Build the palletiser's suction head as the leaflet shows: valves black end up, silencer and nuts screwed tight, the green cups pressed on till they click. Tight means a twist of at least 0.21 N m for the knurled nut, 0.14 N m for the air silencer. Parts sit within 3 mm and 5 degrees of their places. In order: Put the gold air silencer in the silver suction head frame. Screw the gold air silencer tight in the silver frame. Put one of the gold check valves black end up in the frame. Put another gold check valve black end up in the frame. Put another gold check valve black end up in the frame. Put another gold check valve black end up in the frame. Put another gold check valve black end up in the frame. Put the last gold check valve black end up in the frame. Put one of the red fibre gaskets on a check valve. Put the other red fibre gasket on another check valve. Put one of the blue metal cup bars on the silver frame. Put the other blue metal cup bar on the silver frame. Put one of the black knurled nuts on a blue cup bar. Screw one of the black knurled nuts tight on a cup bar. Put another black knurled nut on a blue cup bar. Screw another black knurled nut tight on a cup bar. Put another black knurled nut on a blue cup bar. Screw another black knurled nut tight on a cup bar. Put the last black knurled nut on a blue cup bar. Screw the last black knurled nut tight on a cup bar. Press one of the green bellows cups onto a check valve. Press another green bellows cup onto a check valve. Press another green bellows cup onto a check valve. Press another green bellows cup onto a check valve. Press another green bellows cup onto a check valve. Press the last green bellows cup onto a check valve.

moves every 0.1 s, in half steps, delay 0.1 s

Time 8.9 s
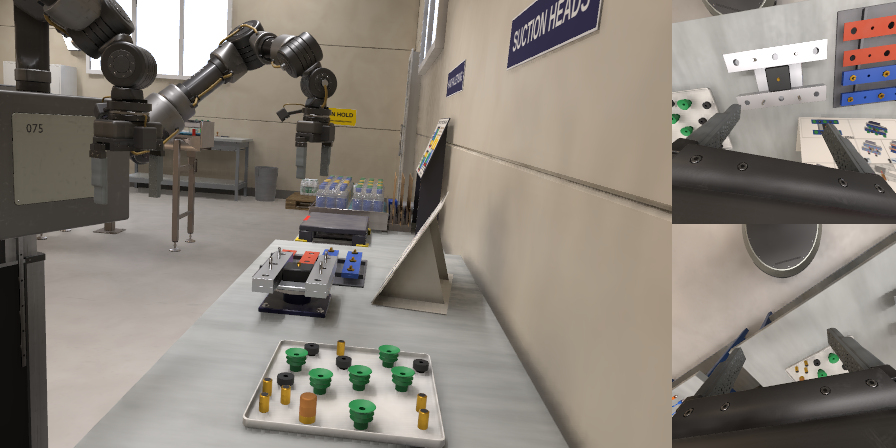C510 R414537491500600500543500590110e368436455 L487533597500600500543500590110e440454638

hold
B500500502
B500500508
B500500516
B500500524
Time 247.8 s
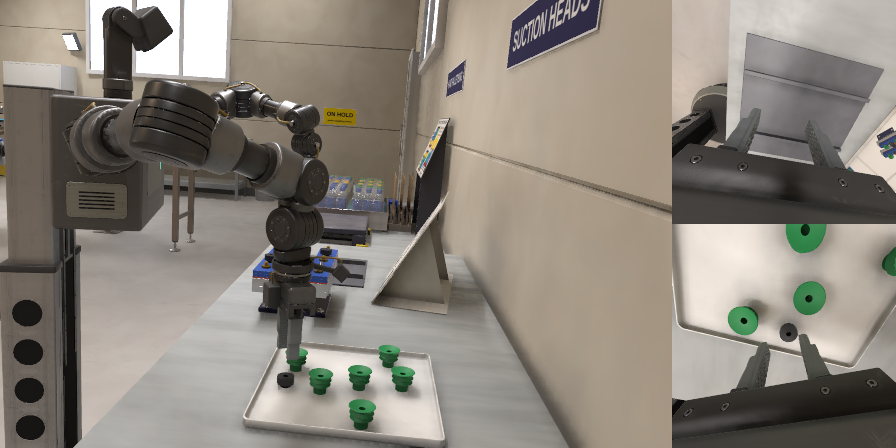C510 R485598482500600500544500410040e445504444 L476572699500600500600500492061e422487721

hold
hold
hold
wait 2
R501498502
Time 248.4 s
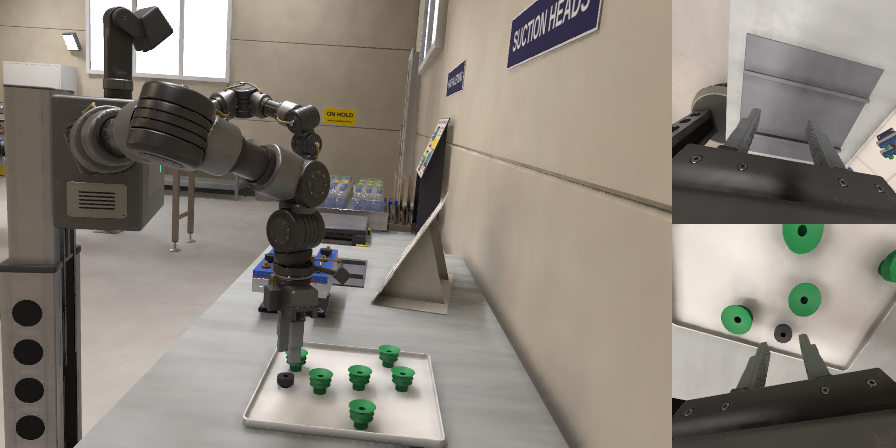C510 R486598481500600500545500411040e445504444 L476572699500600500600500492061e422487721

hold
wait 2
R496514501500512500500
R494528500500520500500
R496544499500518500500
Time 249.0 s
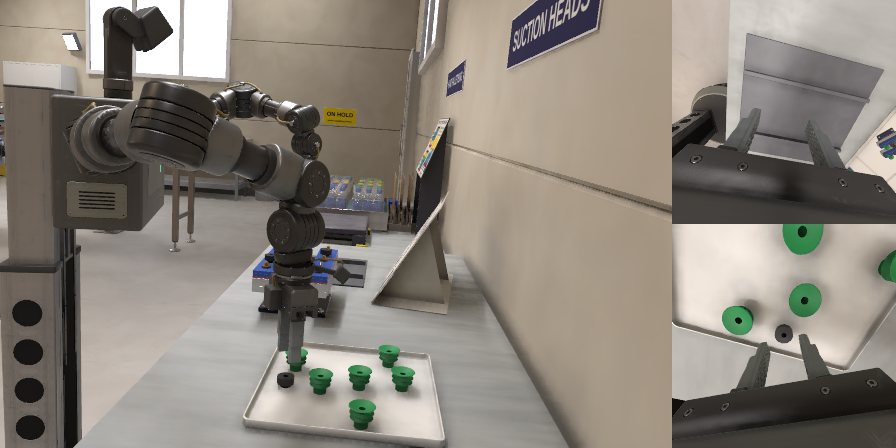C510 R485600482500600500540500408040e446505444 L476572700500600500600500492061e422487721

R499548498e507534502
R500544500e504536499
R497532499500502500460
R498518501
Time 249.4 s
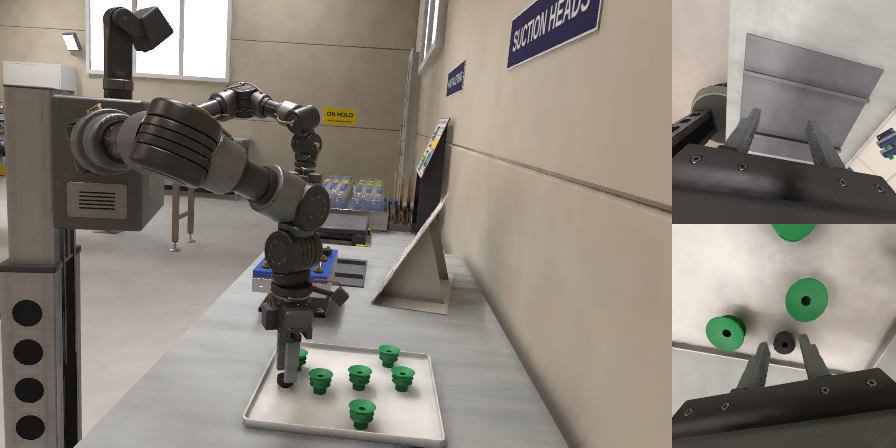C510 R485609481499600500535500406040e447511444 L476572699500600500600500492061e422487721

R500506500
hold
hold
hold
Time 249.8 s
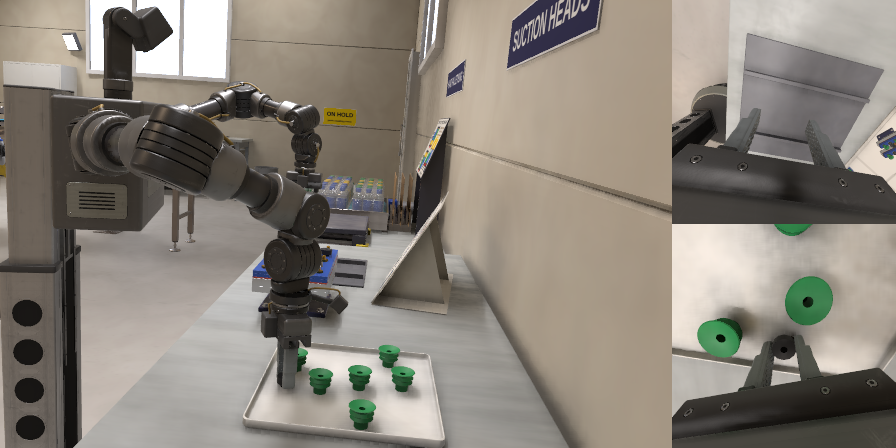C510 R485610481499600500534500406028e447512444 L476572700500600500600500492061e422487721

R500496500
R499480503500498500500
R501460510500492500500
R505440538500472500500
R508430571500448500500
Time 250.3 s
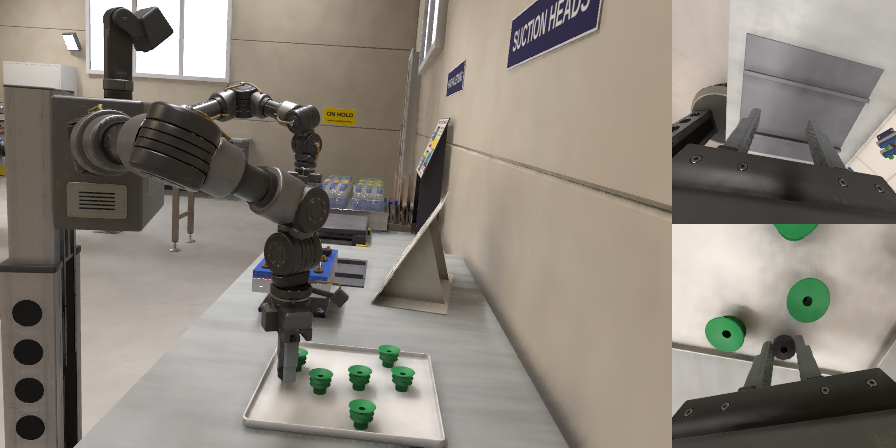C510 R485605483500600500538500408028e447509445 L476572699500600500600500492061e422487721

R512436600500426500500
R514450618500414500500e570456571
R515458624500408500500e576456588
R515458624500408500500e571458592
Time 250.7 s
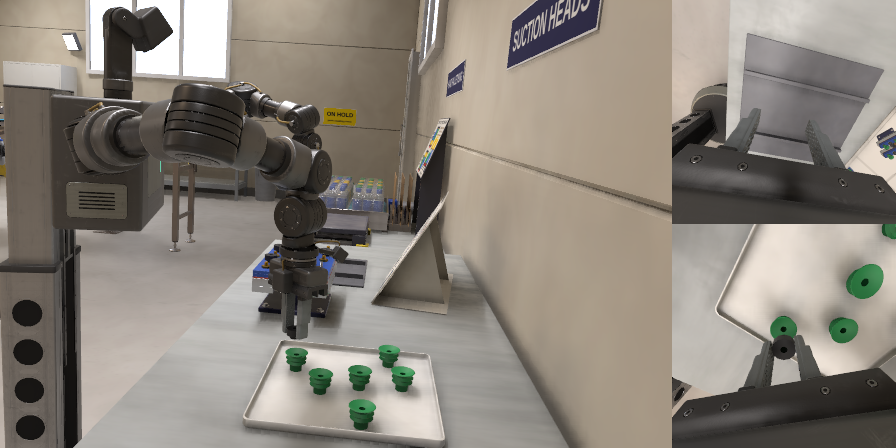C510 R488593504500600500581499441028e460500458 L476572700500600500600500492061e422487721

R515458624500408500500e564460596
R515456626500408500500e558458603
R515458626501408502500e550462605
R515458626501408502500e543464608
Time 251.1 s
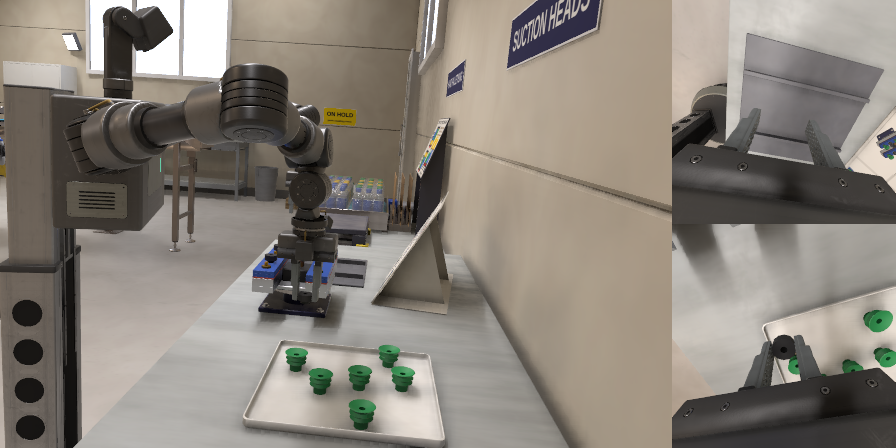C510 R490584530501600499600499503028e472491480 L476572699500600500600500492061e422487721

R515460626500408500500e534460613
R515464624502408499500
R515472624502406499500
R513484621500408500500
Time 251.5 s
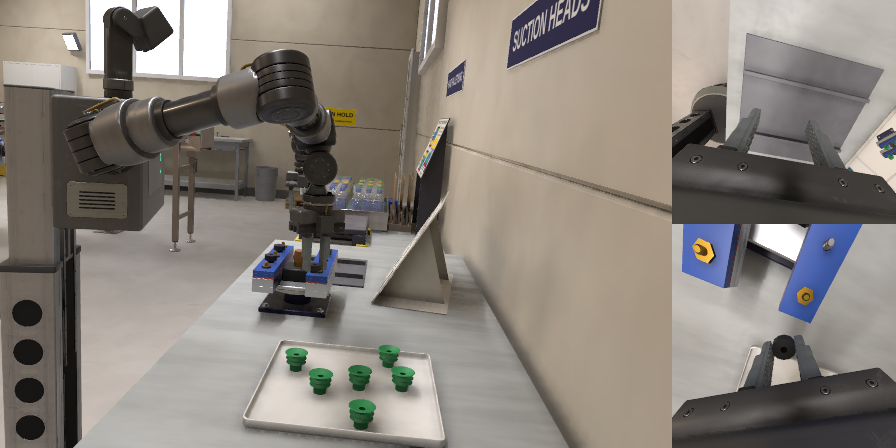C510 R493576556500600500576500564028e478484504 L476572700500600500600500492061e422487721

R512494606500420500500
R510500588500436500500
R507506557502458499500
R504512528502476499500
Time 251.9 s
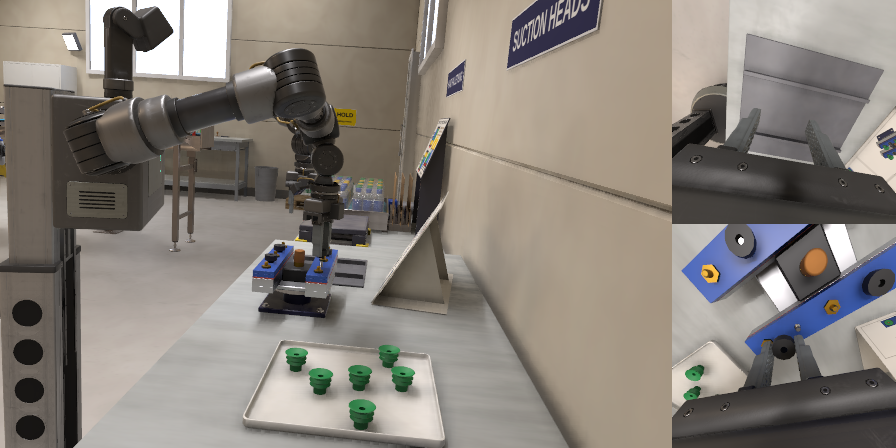C510 R495575577500600500533501594028e479483522 L476572700500600500600500492061e422487721

R501510510
hold
hold
hold
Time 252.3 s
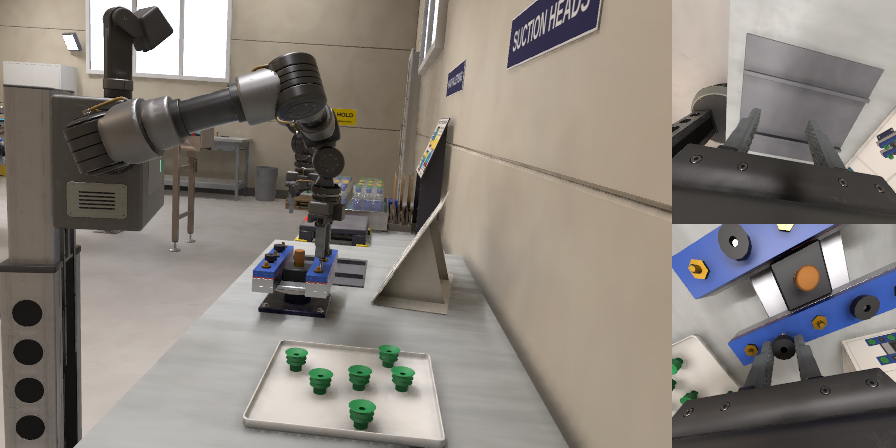C510 R496577579500600500527500596028e479484524 L476572699500600500600500492061e422487721

R498506501
R497512499
R499516498
R500514500
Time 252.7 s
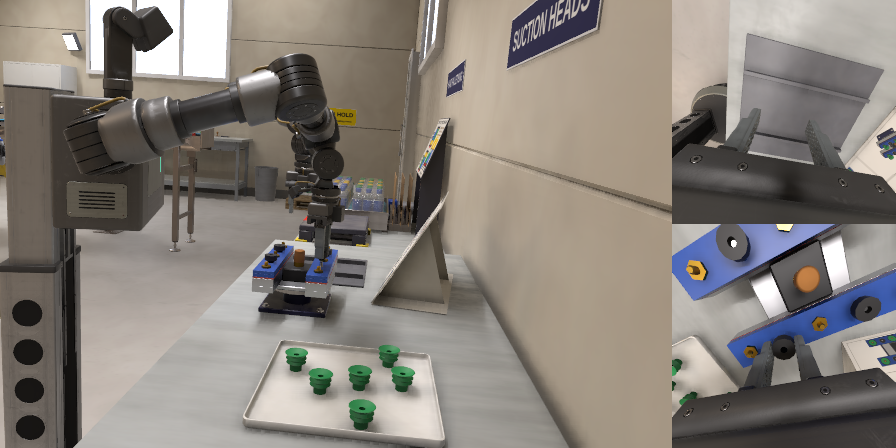C510 R495578579500600500527500596028e480486524 L476572700500600500600500492061e422487721

R500512500
R500512500
hold
hold
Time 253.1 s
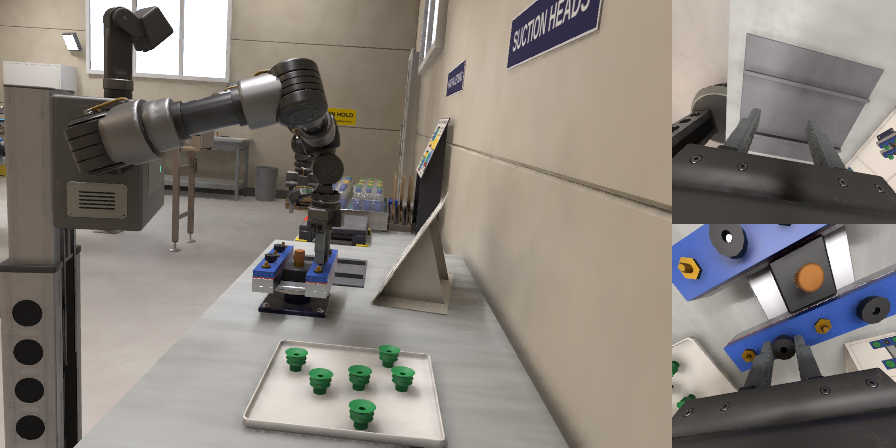C510 R496581579500600500527500596028e480487524 L476572700500600500600500492061e422487721

R500502500500548500500
R500502500500598500500
R500502500502624499500e506520492
R500502500502628499500e501504497
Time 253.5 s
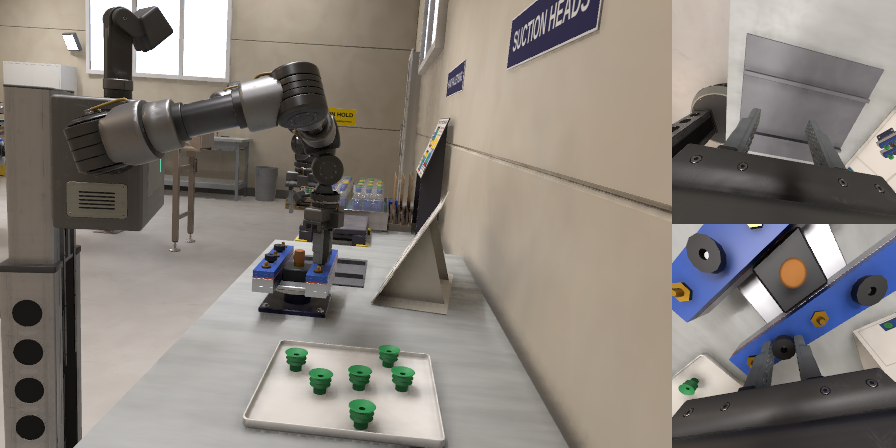C510 R496581579500600500565500576028e481490523 L476572700500600500600500492061e422487721

R500502500500626500500
R500502500500628500500e500500500
R500502500502626499500e499498498
R500502500500626500500e500500500
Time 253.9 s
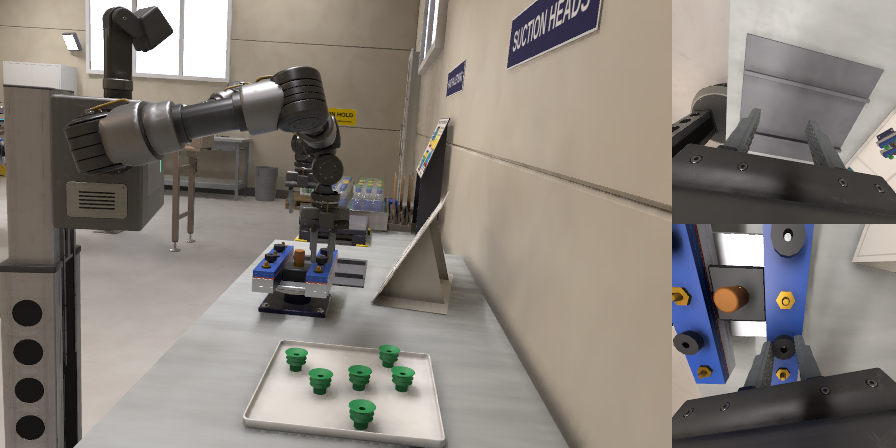C510 R496581579500600500600500496028e481489524 L476572699500600500600500492061e422487721

R500502500500626500500e500500500
R500502500500624500500
R500502500500626500500e501502502
R500502500500628500500e500500500
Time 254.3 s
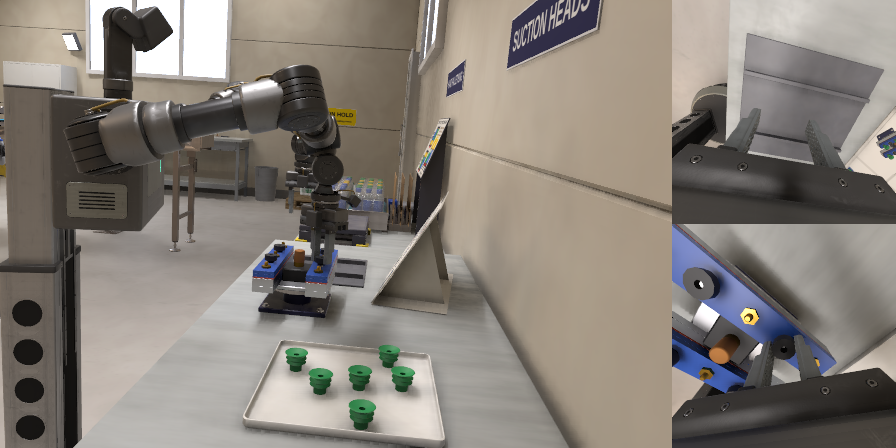C510 R495581579500600500559500419028e481490523 L476572700500600500600500492061e422487721

R500502500500626500500e500500500
R500502500500626500500e500500500
R500502500500626500500
R499502498500626500500e500500500
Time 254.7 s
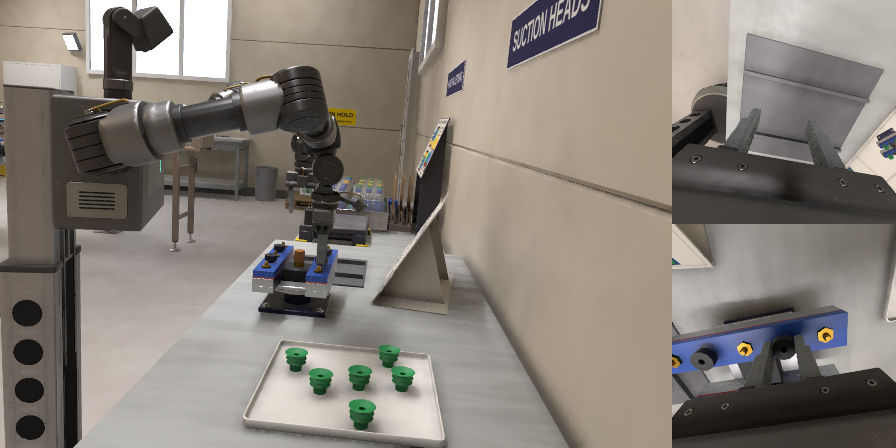C510 R495581579500600500474500404028e481490523 L476572699500600500600500492061e422487721

R499502498500626500500
R499504498500626500500e499496503
R499502498500626500500
R499504498500624500500e499498503
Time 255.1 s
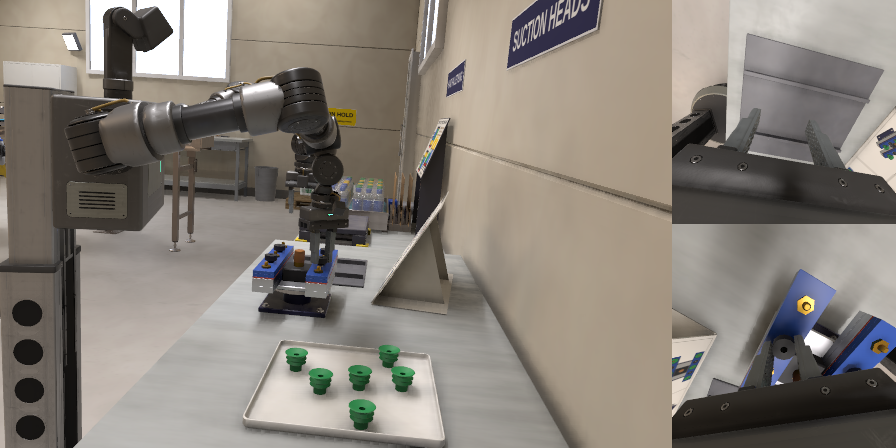C510 R496581579500600500408500461028e481490523 L476572700500600500600500492061e422487721

R499504498500626500500e500500500
R499504498500626500500
R499504498500624500500e501502502
R500504500500620500500
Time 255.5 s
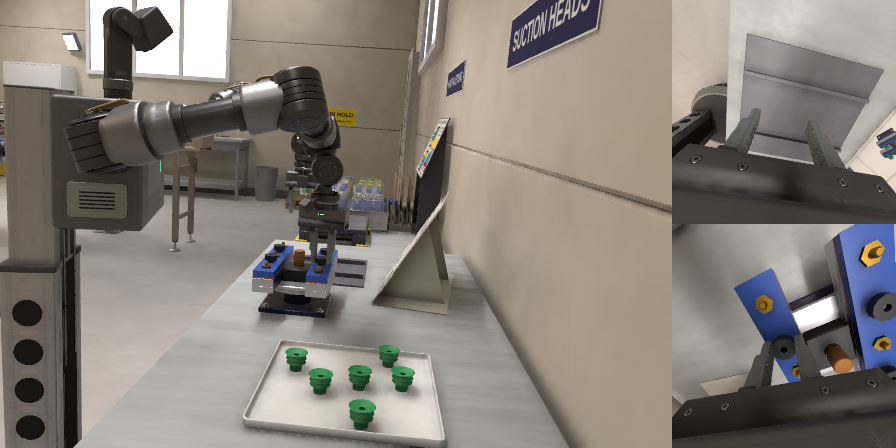C510 R496581579500600500412500547028e481490523 L476572700500600500600500492061e422487721

R500504500500598500500e502506499
R500502500500570500510
R500502500500536500500
R500502500
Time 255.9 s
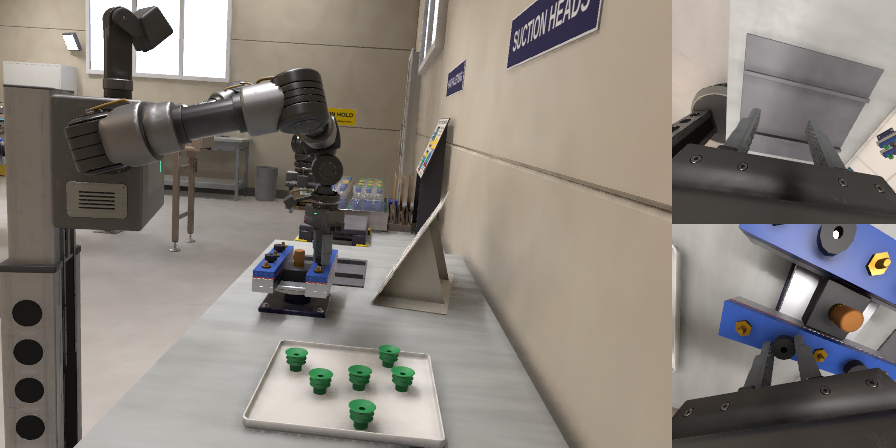C510 R495581579500600500456500590038e482492523 L476572699500600500600500492061e422487721

hold
R497500499500492500500
R499500498500450500500
R500500500500404500500e494480502
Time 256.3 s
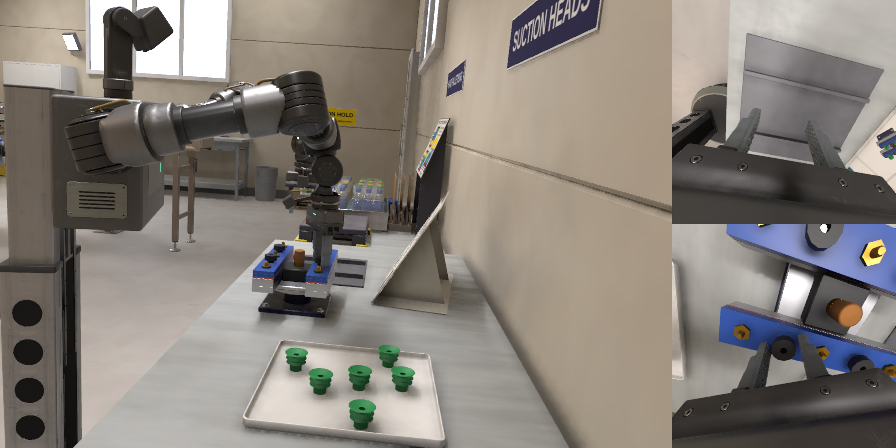C510 R495581579500600500453500588038e482491523 L476572700500600500600500492061e422487721

R500498500500380500500
R500498500500376500500
R500500500500374500500e491474510
R500500500500374500500
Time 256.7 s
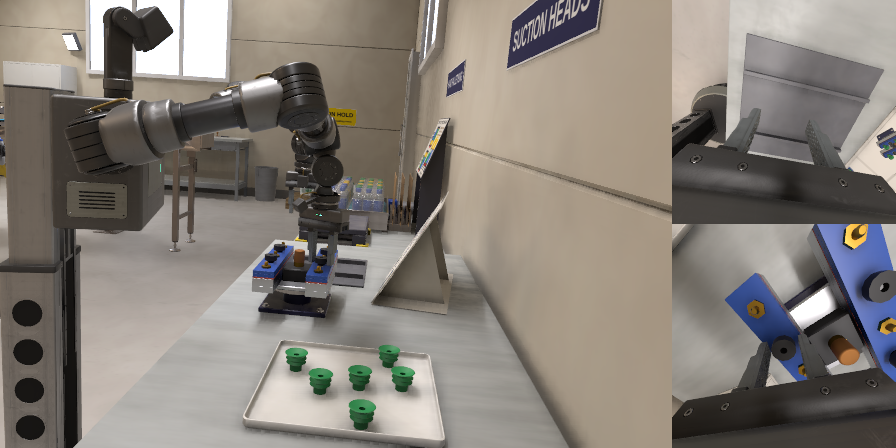C510 R495581579500600500403500524038e480486524 L476572700500600500600500492061e422487721

R500500500500374500500
R500498500500374500500e489474512
R499498498500374500500
R499498498500374500500
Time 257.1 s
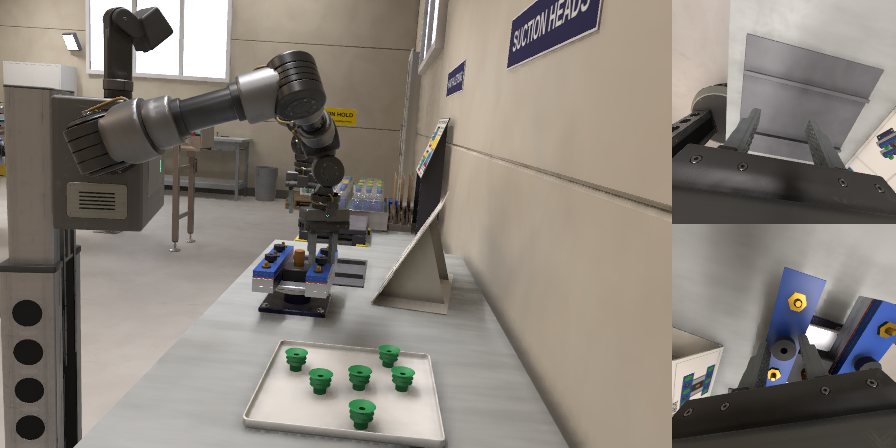C510 R496581579500600500421500439038e478481527 L476572700500600500600500492061e422487721

R500500500500376500500
R500500500500376500500e496490508
R500500500500374500500
R500500500502374499500e500498500
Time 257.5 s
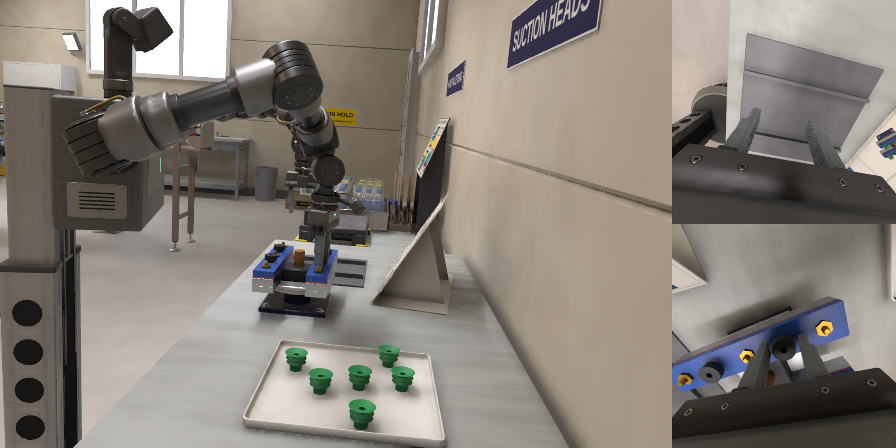C510 R495581579499600499498499400038e477478529 L476572700500600500600500492061e422486721

R500500500502374499500
R500500500500376500500e501504497
R500498500499374498500
R500500500500376500500e501504497
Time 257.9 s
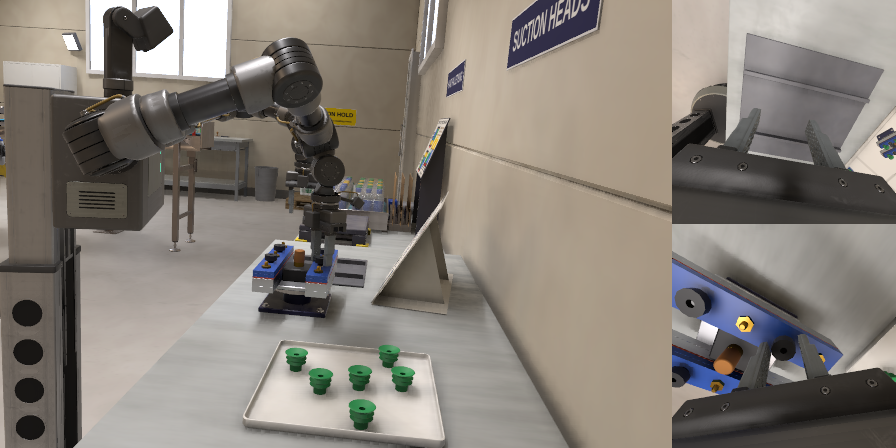C510 R496581579500600500577500436038e477478529 L476572700500600500600500492061e422487721

R500500500500374500500
R499502498500374500500e503504497
R500498500500374500500
R500500500500380500500e502504495
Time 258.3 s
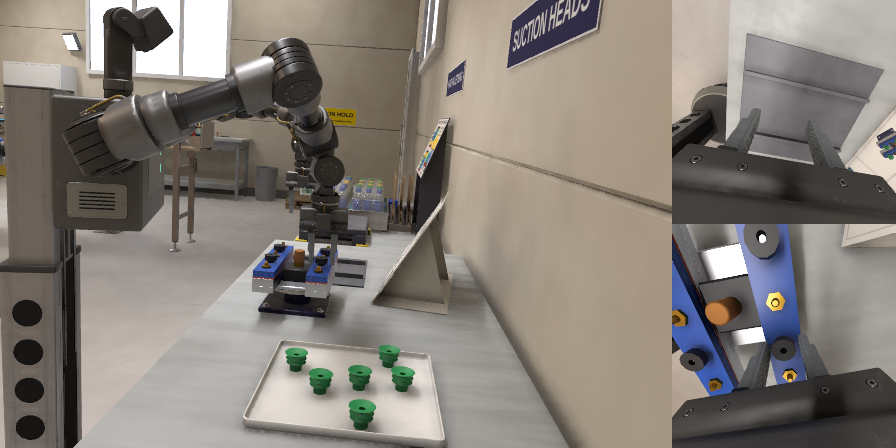C510 R496581579500600500598500521038e477478529 L476572700500600500600500492061e422486721

R500500500500408500500
R499500498500440500462
R500498500500470500500
hold
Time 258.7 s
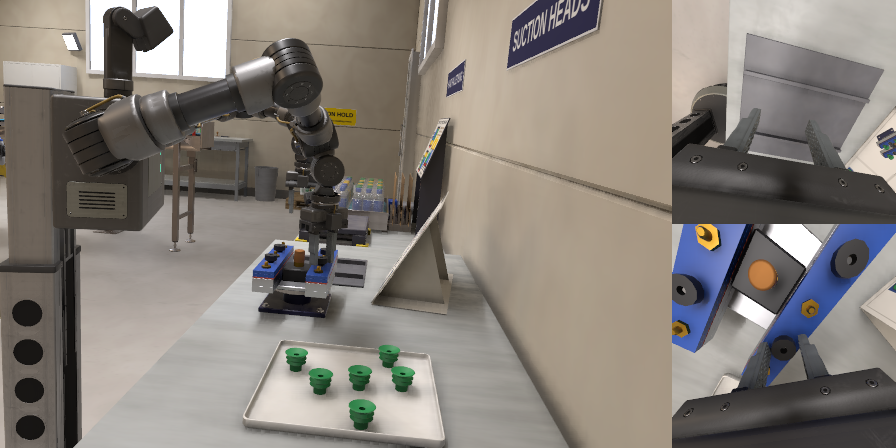C510 R496581579500600500570500572038e476478529 L476572700500600500600500492061e422487721

hold
hold
hold
R500500500500510500500
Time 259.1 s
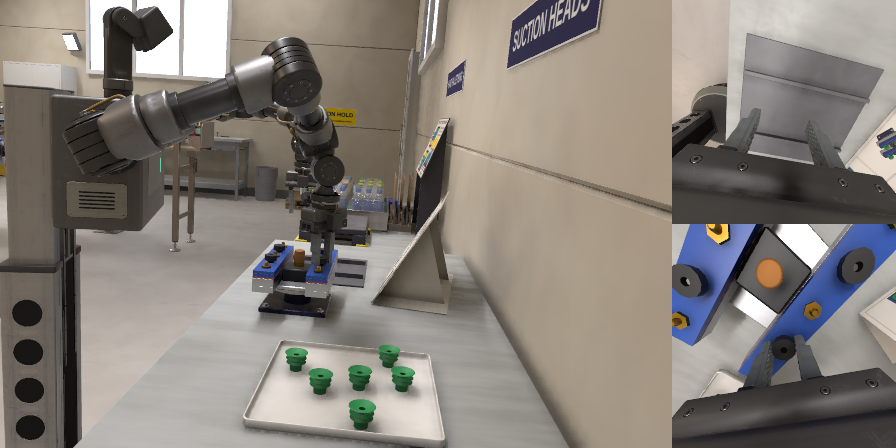C510 R496581579500600500569500573029e476478529 L476572699500600500600500492061e422487721

R500500500500550500500
R500500500500596500500
R500500500500620500500
R500500500500624500500
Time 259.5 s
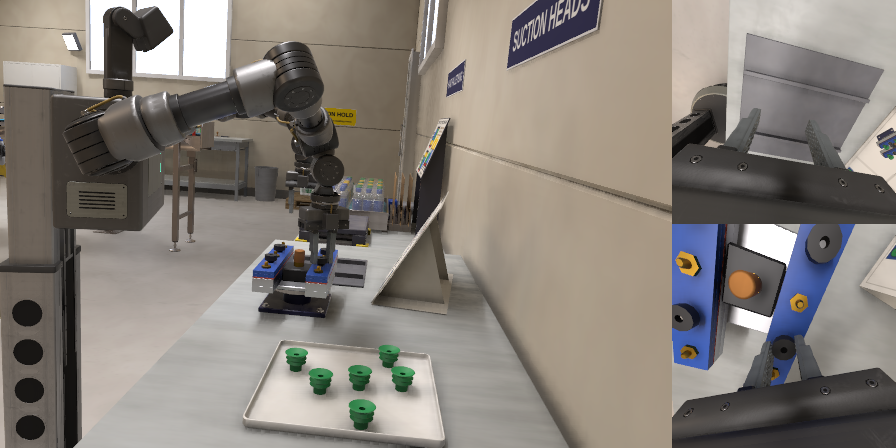C510 R496581579500600500597500525029e478481527 L476572699500600500600500492061e422487721

R500500500500626500500
R500500500500626500500
R500500500500626500500e507522491
R500500500500626500500
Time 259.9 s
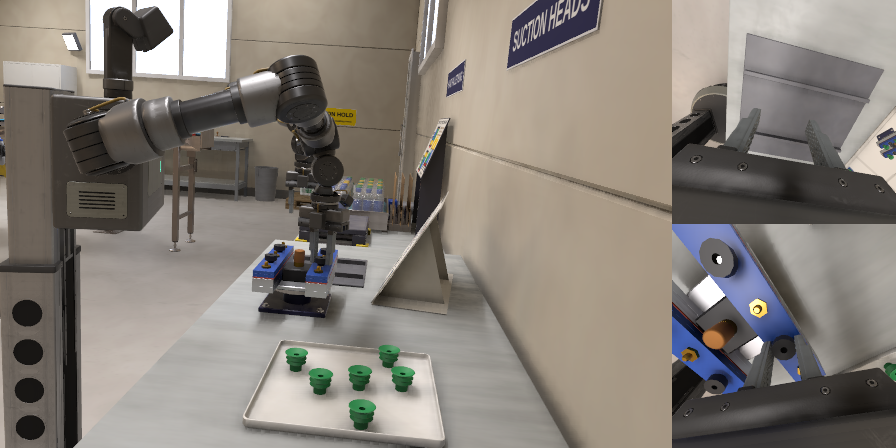C510 R495581579500600500580500440029e480486525 L476572700500600500600500492061e422487721

R500500500500626500500
R500500500500626500500
R500500500500624500500e502506495
R500500500500626500500e500498500
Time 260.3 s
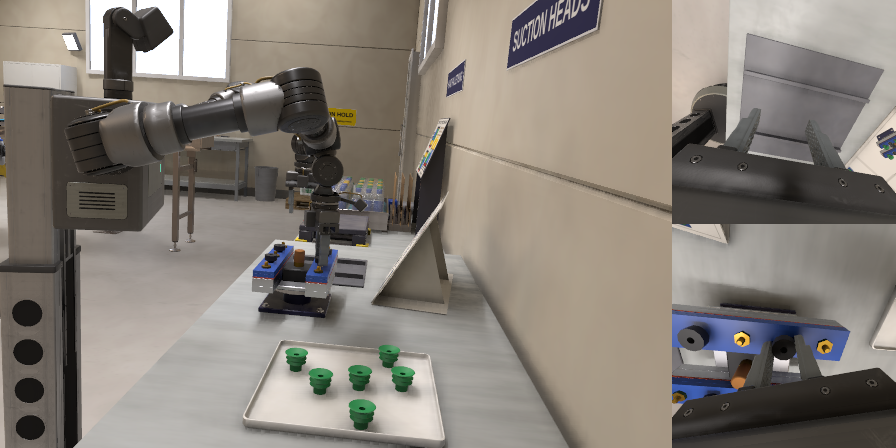C510 R495581579500600500503500400029e481490524 L476572699500600500600500492061e422487721

R500502500500626500500e499496498
R500500500500628500500e499498498
R500500500500624500500e501502496
R500500500500624500500e499498498
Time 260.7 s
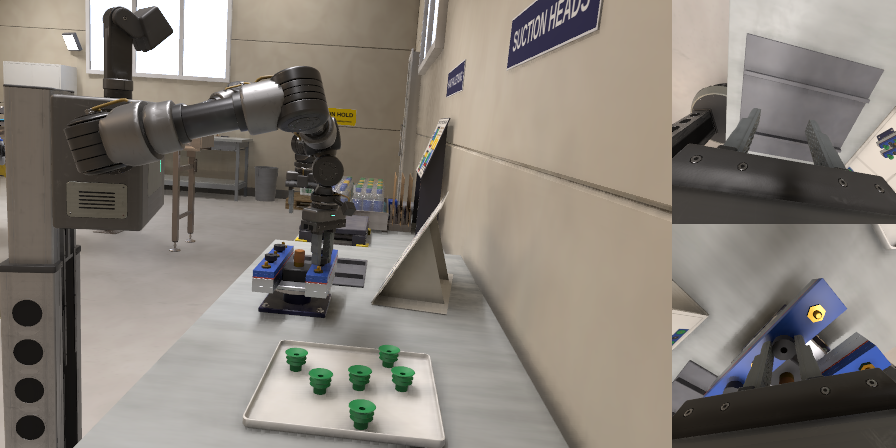C510 R495581579500600500423500436029e481490523 L476572700500600500600500492061e422487721

R500502500500626500500
R500502500500626500500e500500500
R499500498500626500500e499498498
R499502498500626500500e500500500
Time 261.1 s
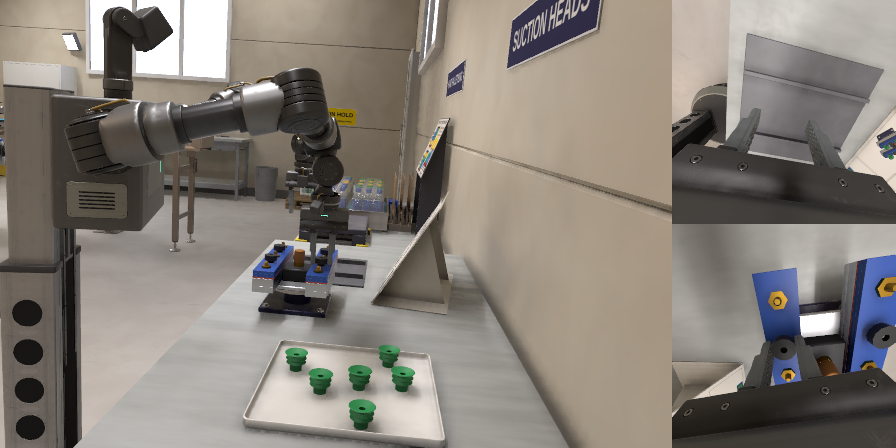C510 R496581579500600500402500520029e481490523 L476572699500600500600500492061e422487721

R499502498500626500500e499498498
R499502498500620500500
R499500498500592500500
R500500500500558500510
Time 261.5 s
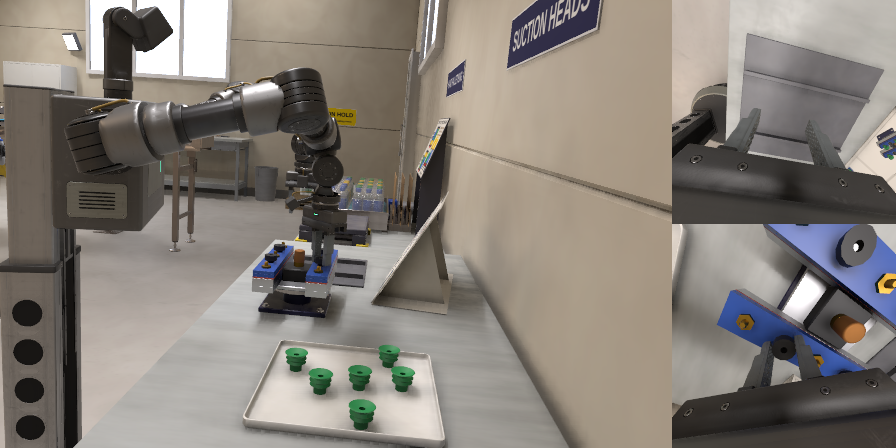C510 R496581579500600500447500585029e482492523 L476572700500600500600500492061e422487721

R500500500500528500509
hold
R500500500500502500500
hold
